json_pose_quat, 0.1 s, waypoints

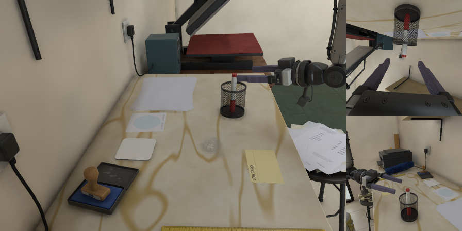R 380 -269 152, 80 -56 -21, 58 82 0, 80. Camera 493 534 467, 13 -86 -50, -99 -12 -6
{"arm": {"position": [0.380, -0.269, 0.152], "rotation": [0.599, 0.235, 0.741, -0.190], "gripper": 0.080}}

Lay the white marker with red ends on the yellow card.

{"arm": {"position": [0.381, -0.268, 0.151], "rotation": [0.598, 0.235, 0.743, -0.190]}}
